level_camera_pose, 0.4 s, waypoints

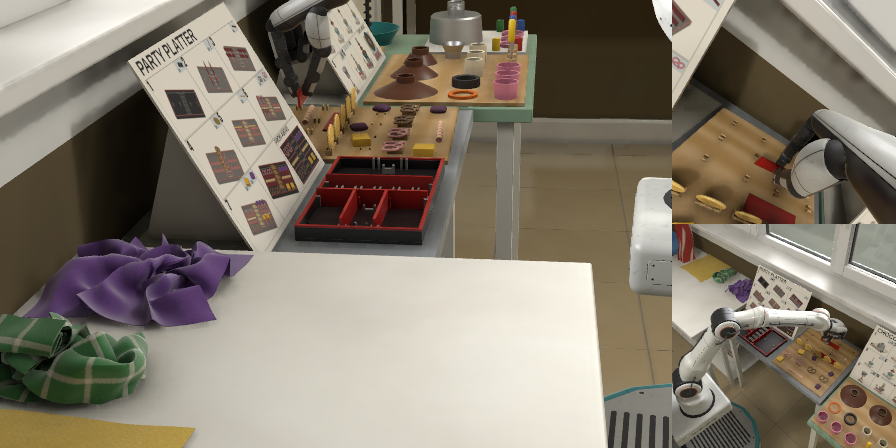R -80 450 1884, -1 100 1, -97 -1 23, 0, tips 21 55 176, 24 74 179, 9 61 93, -14 57 83, -30 58 75. Base. Camera 1266, -1 35 94, 100 4 0
R480613721499600501403499523000t500500500i500500500m500500500r500500500l500500500 B500500500

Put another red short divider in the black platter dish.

R488608698498600500403498526000t502511496i501488495m500502497r500502497l500501498
